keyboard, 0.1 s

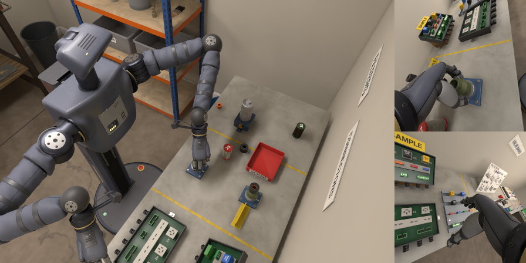R -276 904 194, 0 100 0, 35 0 -94, 96, tips 15 -12 123, 21 106 124, 4 106 125, -13 107 122, -28 104 102. L 1 1076 611, -1 100 1, -8 -1 100, 50, tips 15 -14 125, 24 -79 126, 6 -79 125, -10 -40 66, -21 -39 59. Base. Camera 1141, 0 81 59, 100 0 0

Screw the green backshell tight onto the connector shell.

L> q7
